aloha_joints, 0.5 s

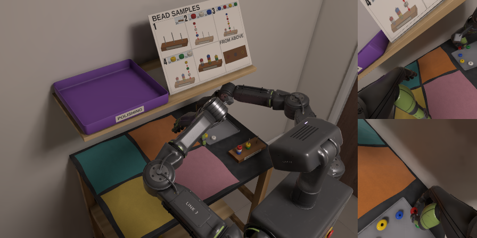R joints 97 46 -106 66 88 -46 18, 660 -336 57, -1 1 -100, 100 10 0, 8, tips 15 30 124, 15 61 126, 7 45 63, -10 41 57, -22 41 51. L joints 104 7 -77 90 -113 99 -101, 488 -62 234, 0 0 -100, -100 0 0, 96, tips 15 12 123, 21 -106 124, 4 -106 125, -13 -107 122, -28 -104 102. Torso joints 313. Base. Camera -127 656 1119, 53 -55 -65, -71 -70 2
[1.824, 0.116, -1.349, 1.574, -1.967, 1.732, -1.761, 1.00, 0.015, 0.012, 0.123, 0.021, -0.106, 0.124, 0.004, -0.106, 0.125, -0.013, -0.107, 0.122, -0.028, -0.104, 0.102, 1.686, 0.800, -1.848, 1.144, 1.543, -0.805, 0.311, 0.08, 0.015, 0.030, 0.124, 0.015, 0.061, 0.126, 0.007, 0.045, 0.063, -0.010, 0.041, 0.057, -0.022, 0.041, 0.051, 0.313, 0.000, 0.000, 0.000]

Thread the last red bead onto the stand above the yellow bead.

[1.822, 0.117, -1.350, 1.574, -1.968, 1.731, -1.760, 1.00, 0.015, 0.012, 0.123, 0.021, -0.106, 0.124, 0.004, -0.106, 0.125, -0.013, -0.107, 0.122, -0.028, -0.104, 0.102, 1.817, 0.969, -1.902, 1.452, 1.432, -0.873, 0.505, 0.00, 0.016, 0.041, 0.121, 0.017, 0.048, 0.122, 0.006, 0.045, 0.063, -0.010, 0.042, 0.057, -0.021, 0.041, 0.052, 0.314, 0.000, 0.000, 0.000]
